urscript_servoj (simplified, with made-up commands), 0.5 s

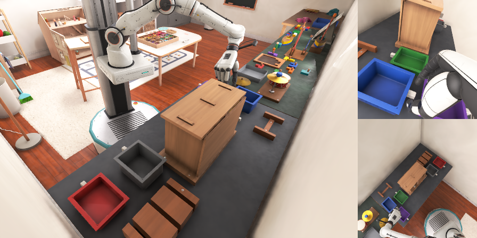R joints -47 51 61 -70 96 115, 665 403 87, 33 7 -94, 21 -98 0, 25, tips 22 34 177, 22 100 178, 9 61 105, -14 57 94, -30 55 85. Torso joints 416. Base. Camera 1220 -412 632, -58 48 -66, 59 81 6
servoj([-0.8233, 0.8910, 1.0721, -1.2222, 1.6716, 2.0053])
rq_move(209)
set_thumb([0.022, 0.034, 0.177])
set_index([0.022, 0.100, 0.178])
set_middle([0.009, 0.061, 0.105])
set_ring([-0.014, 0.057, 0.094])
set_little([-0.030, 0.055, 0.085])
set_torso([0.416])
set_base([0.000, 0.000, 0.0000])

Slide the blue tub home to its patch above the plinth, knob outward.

servoj([-0.8171, 0.9333, 1.0504, -1.2150, 1.6428, 2.0279])
rq_move(251)
set_thumb([0.022, 0.050, 0.176])
set_index([0.022, 0.083, 0.177])
set_ring([-0.014, 0.057, 0.093])
